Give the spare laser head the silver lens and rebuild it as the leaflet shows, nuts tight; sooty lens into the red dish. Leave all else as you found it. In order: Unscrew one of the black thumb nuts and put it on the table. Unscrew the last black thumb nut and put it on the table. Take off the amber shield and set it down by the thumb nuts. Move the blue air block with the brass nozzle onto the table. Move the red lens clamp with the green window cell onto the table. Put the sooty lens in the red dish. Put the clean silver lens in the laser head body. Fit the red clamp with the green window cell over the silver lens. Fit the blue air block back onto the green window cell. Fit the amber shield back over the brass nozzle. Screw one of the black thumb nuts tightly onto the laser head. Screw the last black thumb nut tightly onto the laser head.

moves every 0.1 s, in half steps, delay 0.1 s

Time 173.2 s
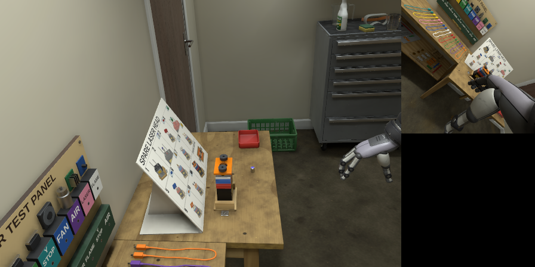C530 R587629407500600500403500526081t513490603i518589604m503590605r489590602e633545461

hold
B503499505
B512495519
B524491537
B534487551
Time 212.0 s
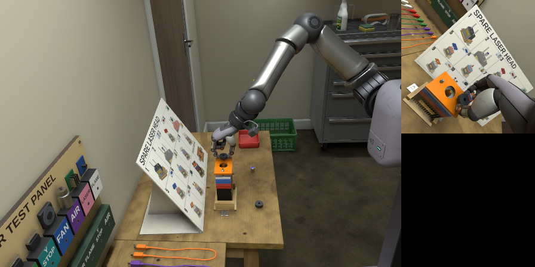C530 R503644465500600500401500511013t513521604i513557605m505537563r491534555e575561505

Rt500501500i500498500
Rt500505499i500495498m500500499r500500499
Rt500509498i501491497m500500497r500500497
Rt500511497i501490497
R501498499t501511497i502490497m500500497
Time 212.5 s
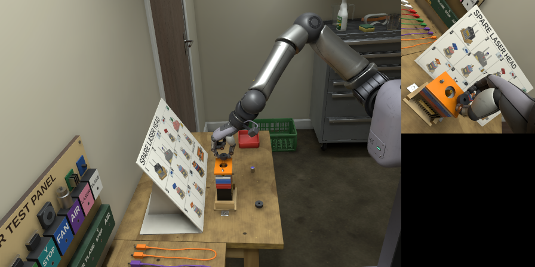C530 R503644465500600500401500511011t513522604i513555605m505537561r491534554e575561505

R501496499m500500497r500500498
R501490499r500500498
R500486497m500500497r500500498
R500486497
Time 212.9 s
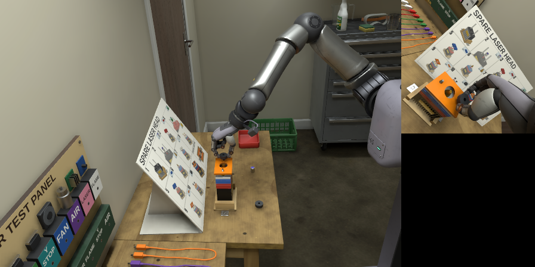C530 R503643465500600500401500511010t513523604i514555605m505537558r491534551e575561505

R501490499m500500498r500501498
R501494499m500500498
hold
Rm500500498r500501498
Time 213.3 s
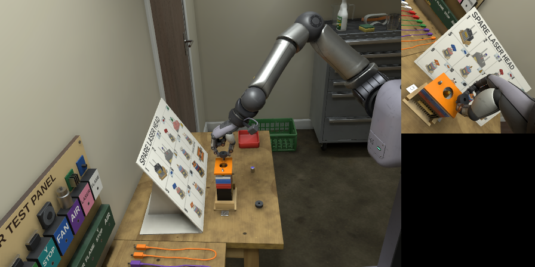C530 R503642465500600500401500511010t513523604i514555605m505537555r491535549e576560506

hold
R503496497
R516490497
R536486495
R568492492e535476515
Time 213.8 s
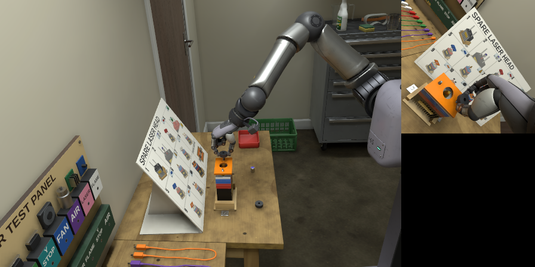C530 R504642465500600500401500511010t513523604i514555605m505537553r491536547e576560506

R597506491e540472515
R610534490e531478507
R607562490e511490498
R586592491e478514490
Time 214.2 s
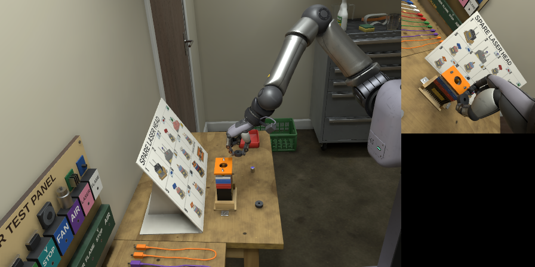C530 R517642464499600500401499511010t513523604i514555605m505537553r491536547e582556508

R563610492
R537624494
R520626495
R510616496
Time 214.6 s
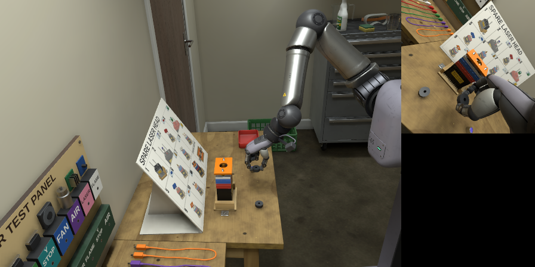C530 R529660463500600500401500511010t513523604i514555605m505537553r491536547e576560506

R504598499
R503570497
R501546499
R501524499t502510498m500501499r500501499
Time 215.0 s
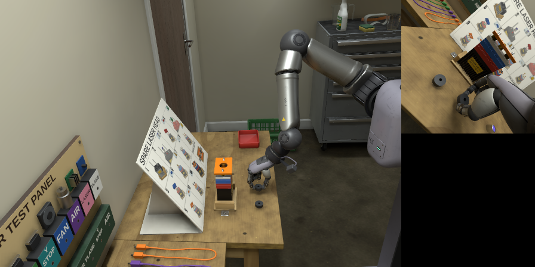C530 R530677463500600500401500511010t513523604i514555605m505537553r491536547e565573503

hold
hold
hold
R501498499t501508498i500493498
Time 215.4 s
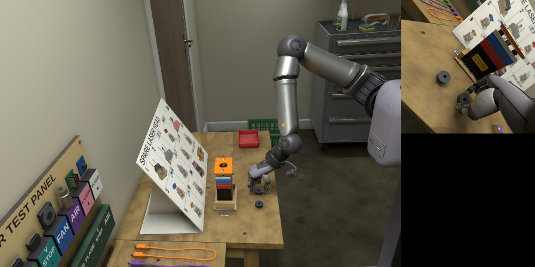C530 R530680463500600500401500511011t514523604i514555605m505538552r491537546e563576503

Rt500503499i500498499
R501496499t500499500i500501500
R500494497t500498500i501502500
R500490497t500497500i501503500
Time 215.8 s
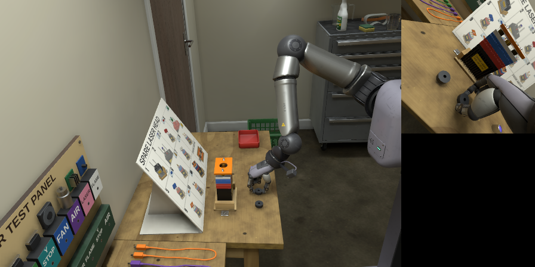C530 R530680463500600500401500511012t514522604i513556605m505538552r491537546e563576503

R500486497t500496500i500504500
R501480499t500495500i500504500m500499504r500499504
R501476499i499504500m500498506
R501474499t499497500m500499507r500499504
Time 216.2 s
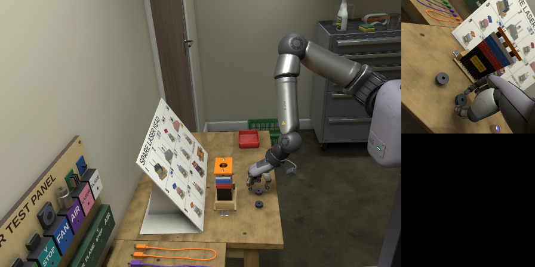C530 R530678462500600500401500511018t513518604i514560605m505538553r491536547e564574503

R501476499m500500505r500499504
R501482499m500500504r500499504
Rr500499504
hold
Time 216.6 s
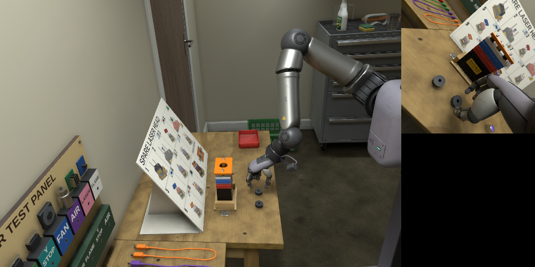C530 R530675462500600500401500511022t513515604i513563605m505536561r491535553e566571504

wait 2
Ri500502501m500500501
Rt500494501i500508502m499501510r500499504
Rt500485501i502517501m498511529r500501522
Rt500478500i504521499m498537540r498523543
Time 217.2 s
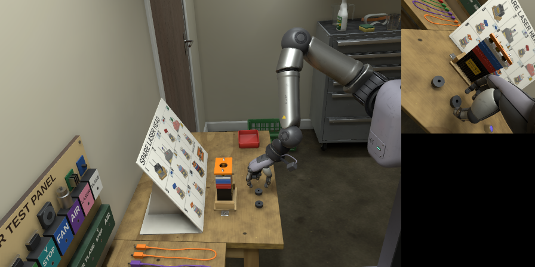C530 R530674462500600500401500511024t513514605i513566606m505536565r491534556e567571504

Rt500480498i504518498m499549532r497546541
Ri503510498m500538514r498553523
Rm500522501r500533505
Rm500510499r501515499
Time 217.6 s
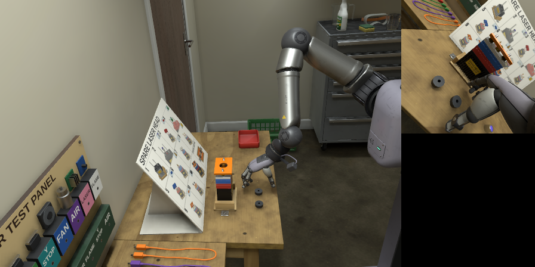C530 R530674462500600500401500511080t512491604i517588605m503580606r489573603e567571504

Rr501507499
R501490499t500504501i500495501m500495500r500497499
R501472499m500495500r500496500
R501446499t500508501i500494501m500495500r500496500
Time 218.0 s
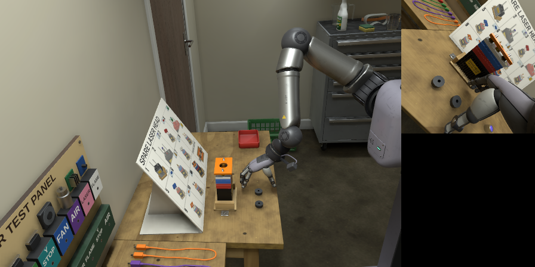C530 R530674462500600500401500511081t512490604i517588605m503588605r490587602e567571504

R501416499i500495500m500495500r500496500
R500394500t500504501i500498500m500499500
R499380499500498500500t500502500i500498500m500497500r500498500
R489376497500496500500t500503500m500499500r500499500
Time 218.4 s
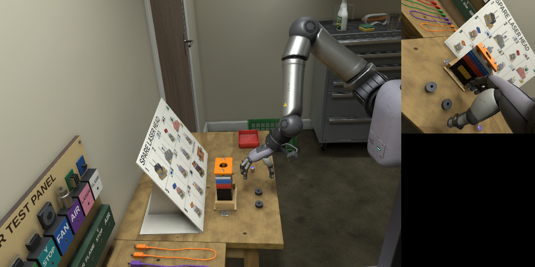C530 R530662463500600500401500511070t513498605i517580605m503582605r490581602e574562506

R474378491500494500500t500508501i500496501m500497500
R450394486500494500500t500499500i500499500m500499500
R422420482500494500500
R401456479500492500500t500496499
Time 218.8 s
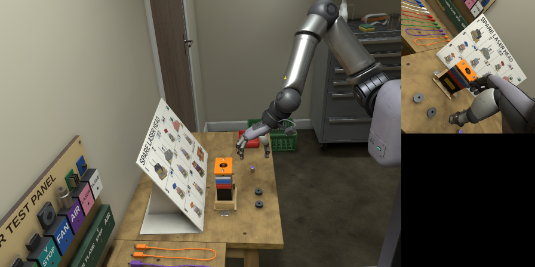C530 R526642462500600500400500509064t513503605i517578606m503580605r490580602e587552507

R388494477500492500500
R396524477500492500500i500501500e429546472
R419548481500494500500e432548472
R448556487e447540477
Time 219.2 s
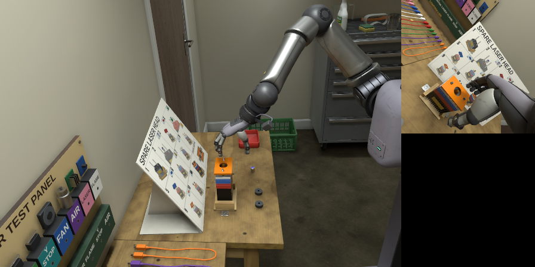C530 R509638458500600500400500504068t513499605i517579606m503580605r490580602e579557504

R475552493
R492538497
hold
hold
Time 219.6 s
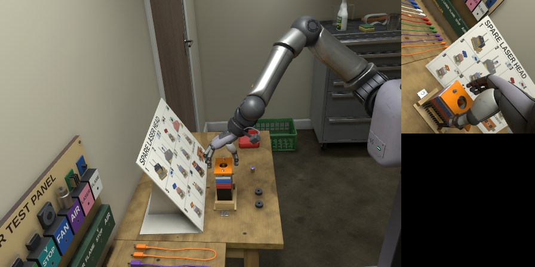C530 R502647457500600500400500503068t512499605i517580606m503580605r490580602e572562500

hold
Rt500508500i500493500m500492500r500492500
Rt500512500i500489500m500488500r500488500
Ri500490500
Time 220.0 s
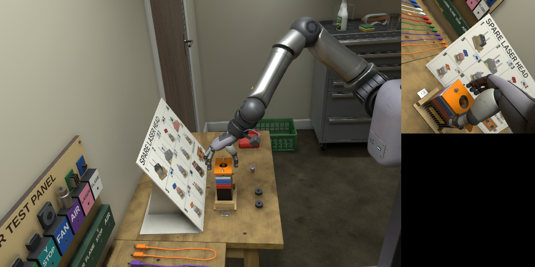C530 R502648457500600500400500503065t513500605i517578606m503578605r490578602e572563500

Rt500503500i501500500m500499500r500495500
Rt500506500i500499500m500501500r500499500
Rt501511500i500497500m500499500
Rt501512500i500495500
R501498499t500513499i500493500m500496500r500498500
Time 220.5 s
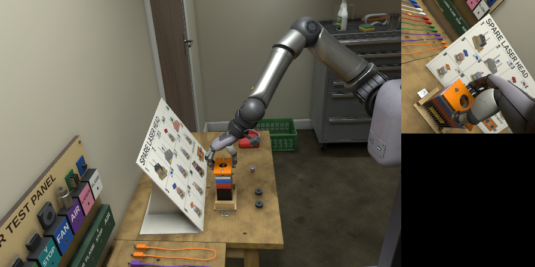C530 R502648457500600500400500503051t513508605i518572606m503571605r490570602e572562500

Rm500496499
hold
Rr500497500
hold
R501496499
R501484499
R501466499
R509450498
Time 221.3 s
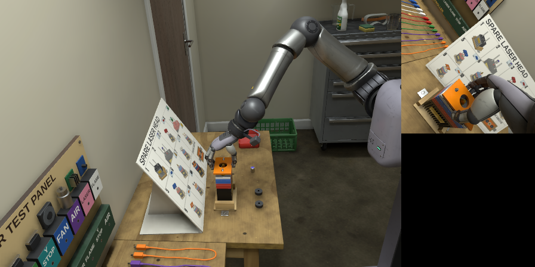C530 R502647457500600500400500503050t513508605i518571606m503570605r490569602e572562500

R521444497
R543460494
R561482491e535474509
R579516489e528478502
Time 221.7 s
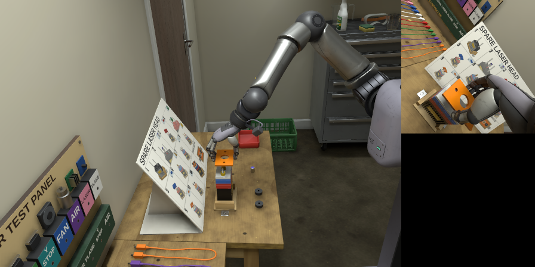C530 R505639457500600500400500503050t513508605i518571606m503570605r490569602e576558502

R586546488e517484492
R584572489e501494483
R577590490e481510479
R564602491e461528481
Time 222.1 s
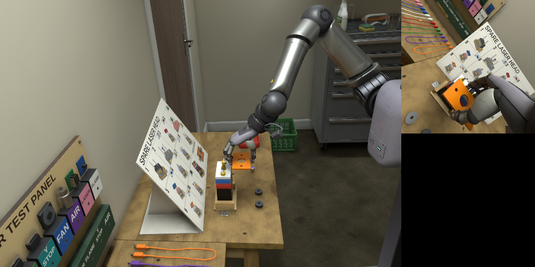C530 R518645455500600500400500503050t513508605i518571606m503570605r490569602e580555501

R554608492
R537608494
R526604496
R516588497
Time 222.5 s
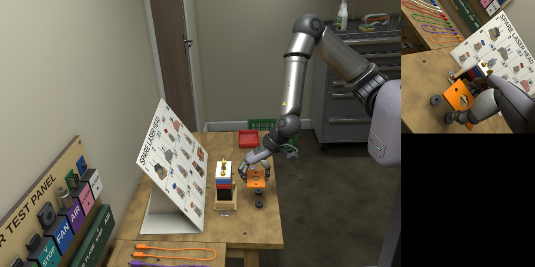C530 R528663454500600500400500503050t513508605i518571606m503570605r490569602e572562498

R509570498
R503548497
R501530499
R500516500
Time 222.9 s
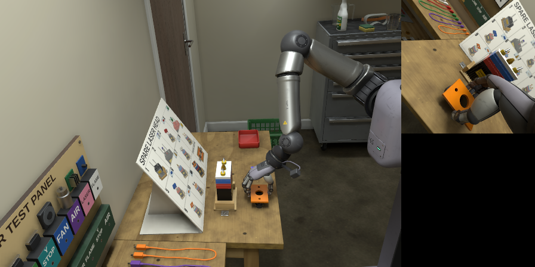C530 R530676454500600500400500503050t513508605i518571606m503570605r490569602e564572496

hold
hold
hold
hold
R501498499t499510499i500495500m500498500r500498500
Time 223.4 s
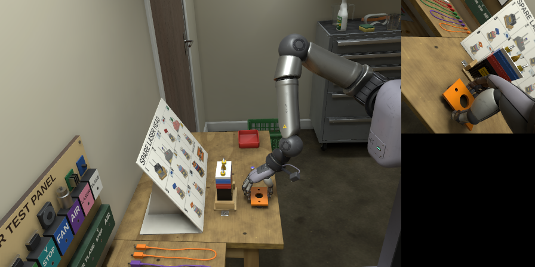C530 R530678454500600500400500503050t513508605i518571606m503570605r490569602e563574496

Rt500503500i500498500m500499500r500499500
R501496499t500499500i500501500m500501500r500501500
R501492499t500498500i500502500m500502500r500502500
R501490499t500497500i500504500m500504500r500504500
R501484499t500496500i500505500m500505500r500505500
R501472499t500494500i500505500m500506500r500508500
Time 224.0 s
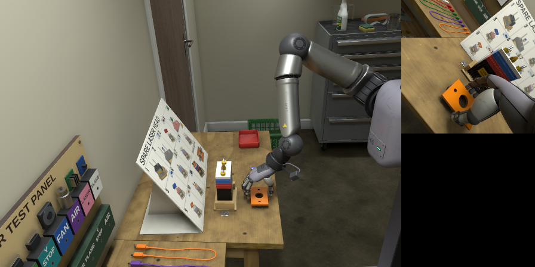C530 R530677454500600500400500503056t513505605i518574606m503573605r489572602e563573496

R500454497t500501500i500498500m500499500r500501500
R496426498t500506500i500498500
R493402498t500502500i500500499m500497500
R482384500t500502500i500501500
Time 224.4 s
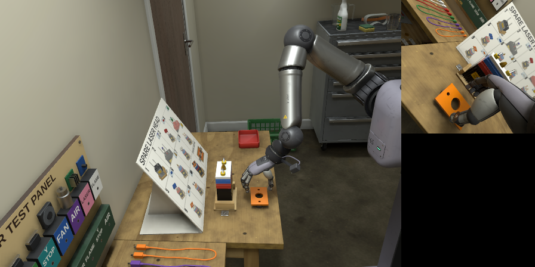C530 R529669454500600500400500503056t513506605i518575606m503574605r489575602e567567497

R467378502t500508500i500495500m500497500
R447380504t500502500i500498500m500499500
R432388505t500508500i500495500m500498500
R416402508t500495500i500501500m500502500
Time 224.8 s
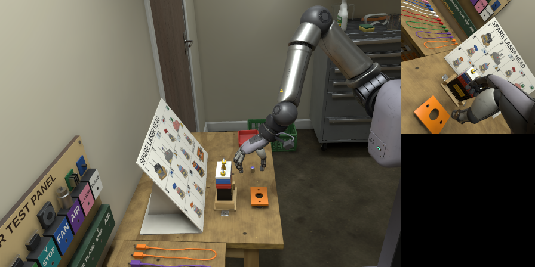C530 R523649455500600500400500503050t513510605i518573606m503572605r489574602e579556499

R406420509
R409448509
R420480507
R446518506e465530497
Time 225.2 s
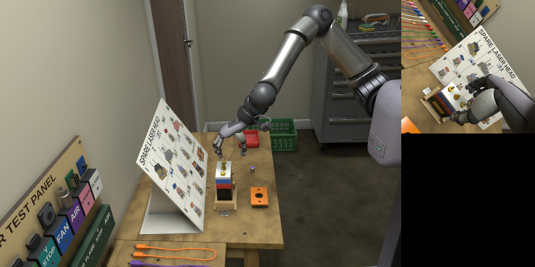C530 R508636456500600500400500503055t513506605i518573606m503574605r489574602e580555501

R470550503e465528488
R490576501e467526481
R499586499e466526474
R503576497
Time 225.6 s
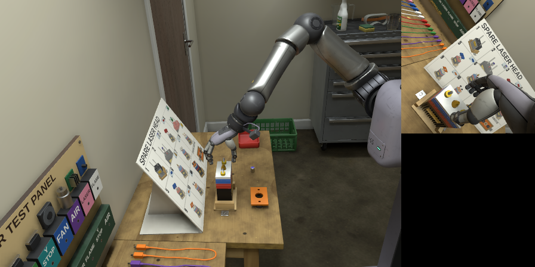C530 R502645457500600500400500503056t513505605i518573606m503574605r489574602e574560500

R501556499
R501530499
R501514499
hold
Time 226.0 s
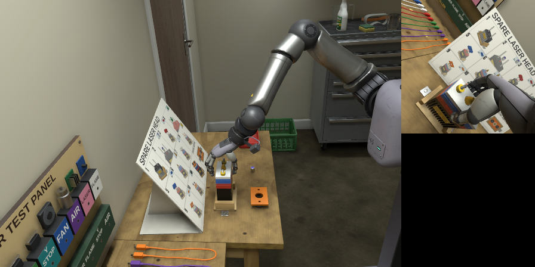C530 R502654457500600500400500503056t513505605i518573606m503574605r489574602e570563496

Rt500502500i500497500m500496500r500496500
Rt500510500i500490500m500489500r500490500
Rt500503500i500499500m500499500r500495500
Rt500500499i500499500m500498500
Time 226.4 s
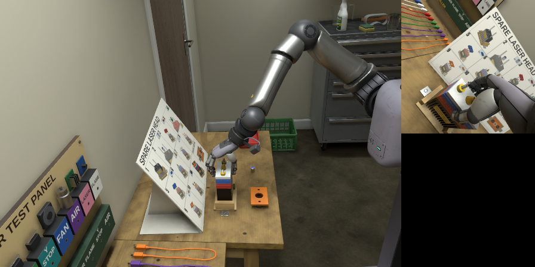C530 R502654457500600500400500503045t513510605i518568606m503568605r489568603e570564496

Rt500500499i500498500m500499500r500494500
Rt500507499i500493499m500495499r500496500
Rt501514499i500490499m500494499
Rt500502500i500499500m500499500
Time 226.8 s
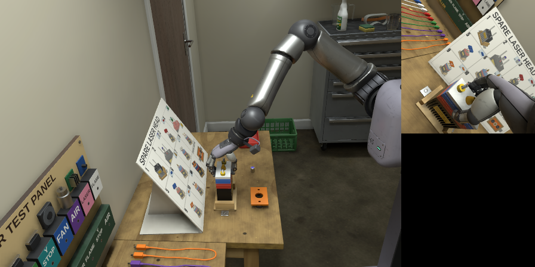C530 R502654457500600500400500503043t513511604i518566605m503565605r489564603e570564496

Rt500508500i500496500m500499500r500498499
Rt500514499i500492499m500497500r500497499
Rt501518497i499490498m500496499
hold
Rt501519497i500489498m500494499
hold
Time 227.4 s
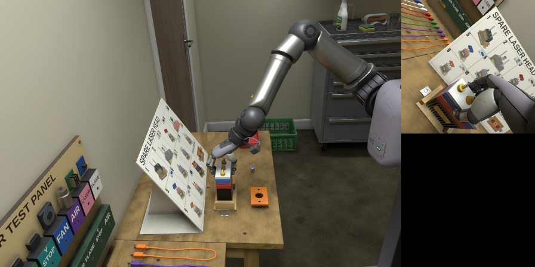C530 R502654457500600500400500503041t513512604i517566605m503565605r489564602e570564496

hold
R501484499
R501468499
R501454499
R501446499
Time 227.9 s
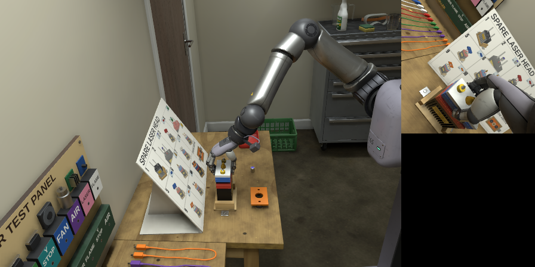C530 R502652457500600500400500503041t513511605i518566605m503565605r489564602e570563496

R501438499
R503434500
R505434512
R508440527e529488541
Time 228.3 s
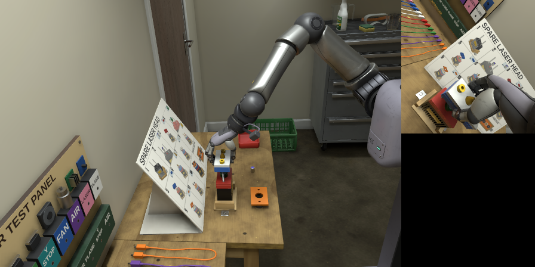C530 R502642457500600500400500503041t513511605i518565605m503565605r489564602e574560499

R514458552e531492556
R519480575t499519497e533498567
R520508592
R523530600
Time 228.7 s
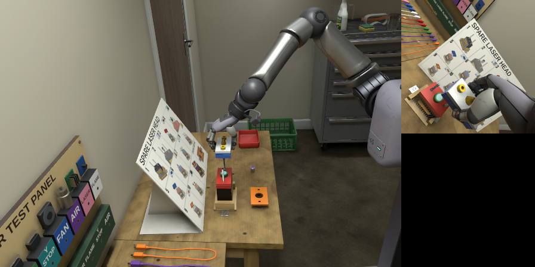C530 R504636467500600500400500503041t513511605i518565605m503565605r489564602e579558507

R523552598500500497500
R522564590e512524556
R520580576e498532545
R518592562e487540536
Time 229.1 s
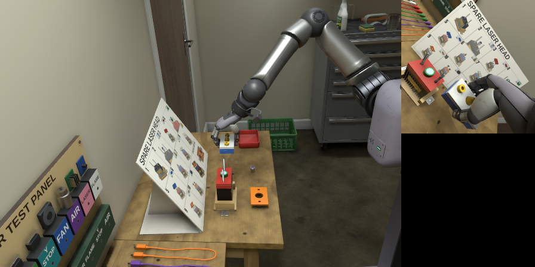C530 R507645483501600500400501503041t512511605i518565605m503565605r489564602e583560517

R512602540e472552528
R507606520
R504606504
R503600500
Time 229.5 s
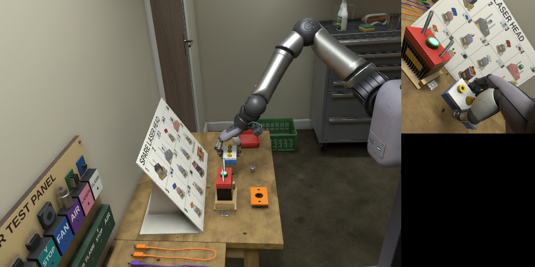C530 R509663490501600500400501503041t512511605i518565605m503565605r489564602e580568523

R501584499t501519497
R501564499
R503542497
R503526497
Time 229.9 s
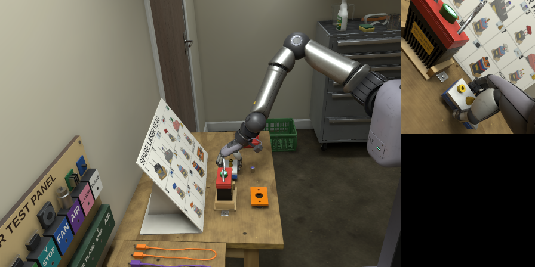C530 R509677490501600500400501503041t512511605i518565605m503565605r489564602e573579525

R501512499
R501504499
hold
hold
hold
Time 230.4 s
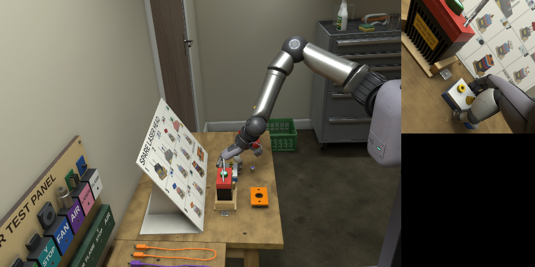C530 R509680490501600500400501503041t512511605i518565605m503565605r489564602e572583526

hold
Rt501510499i499495500m500497500r500499500
Rt500499500i500499500m500499500r500499500
R501496499t500498500i500501500m500501500r500502500
R501494499t500497500i500503500m500503500r500503500
R501490499t500497500i500504500m500504500r500505500
R501484499t500495500i500507500m500508500r500508500
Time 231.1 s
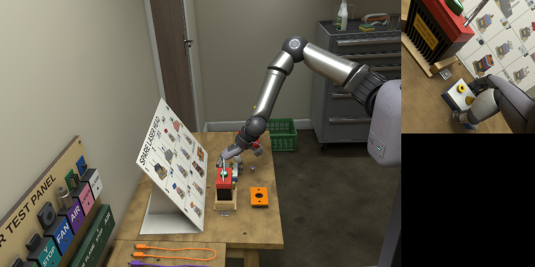C530 R509679490501600500400501503046t512509605i518567605m503566606r489566602e572582526

R501468499t500496500i500505500m500506500r500507500
R500450497t500498500
R498422486
R496400471
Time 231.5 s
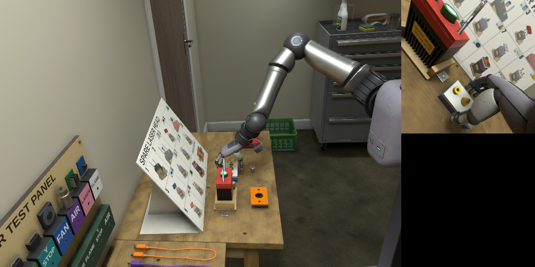C530 R509675490501600500400501503056t512504605i518573605m503573606r489573602e574579526

R492392443
R486398419
R480412397501500501500
R477426384
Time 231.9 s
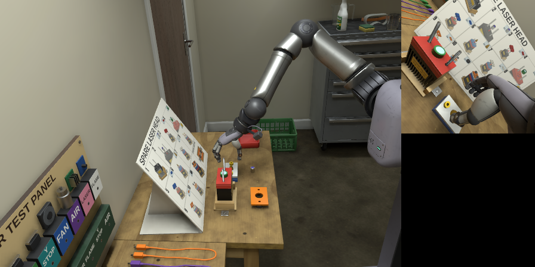C530 R508658483501600500400501503056t512504605i518573605m503573606r489574602e577567518

R478444383
R479460390
R485482417
R490504444499498501500
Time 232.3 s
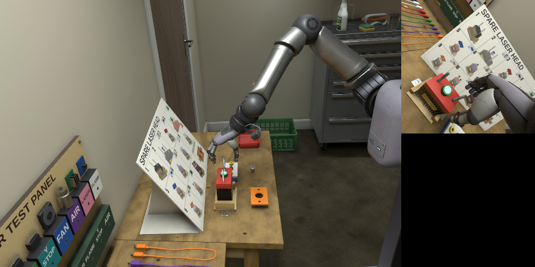C530 R504648464500600500400500503056t512504605i518573605m503573606r489574602e574562505

R496536471
R499558487
R500562497
R500552500e476526492
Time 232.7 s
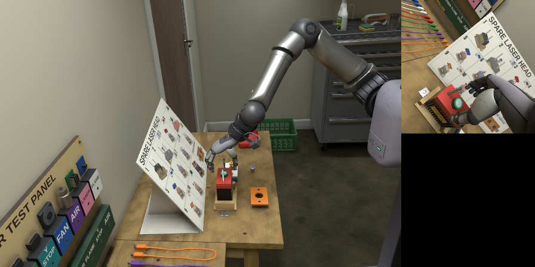C530 R502652457500600500400500502056t512504605i518573605m503573606r489574602e570564499

R501532499
hold
hold
Rt500503500i500496500m500496500r500496500
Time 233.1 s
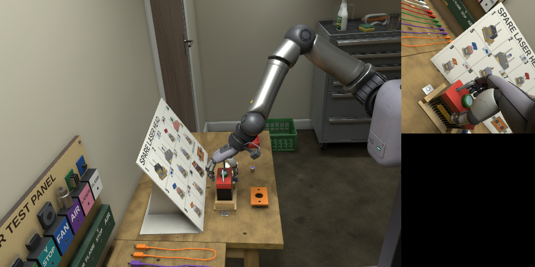C530 R502659457500600500400500502056t512504605i518573605m503573606r489574602e567567498

Rt500511500i500490500m500490500r500490500
Rt500504500i500498500m500499500r500494500
Ri500498500m500498500r500498500
Rt500501500i500498500m500498500r500494500
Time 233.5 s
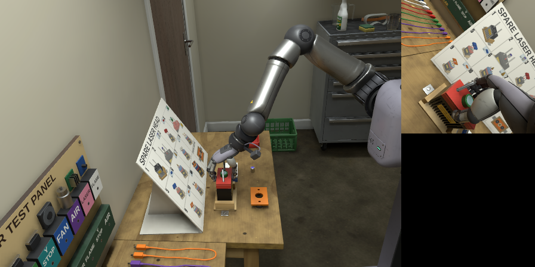C530 R502659457500600500400500502045t512510605i518567606m503567606r489567602e567567497

Rt501508499i500493499m501495499r500497500
Rt501515498i500490499m501494499r500495500
Rt501517498i500490499m500495499
Rt501518497i499489498m500494499
Rm500494499r501496499
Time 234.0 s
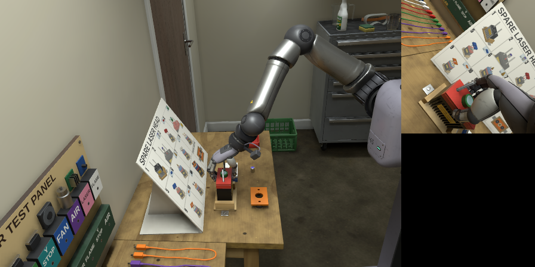C530 R502659457500600500400500502042t513511605i518566605m504565605r489564603e567567498

hold
hold
R501482499
R501462499
